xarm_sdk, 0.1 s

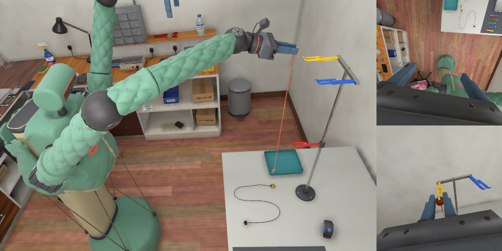R 1023 146 1544, 96 15 -24, 16 -99 0, 19. L 556 322 1636, 0 0 -100, 0 -100 0, 110. Camera 891 -755 2033, -23 69 -69, 97 20 -12
right.set_servo_cartesian([1022.8, 145.8, 1544.3, -179.5, -76.1, 8.5])
right.set_gripper_position(145)
left.set_servo_cartesian([555.9, 322.1, 1635.5, 179.9, 0.1, 0.0])
left.set_gripper_position(850)

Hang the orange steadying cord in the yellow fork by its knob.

right.set_servo_cartesian([1033.1, 148.5, 1537.4, -179.8, -76.1, 8.5])
right.set_gripper_position(0)
left.set_servo_cartesian([556.1, 322.1, 1635.4, 179.9, 0.2, 0.0])
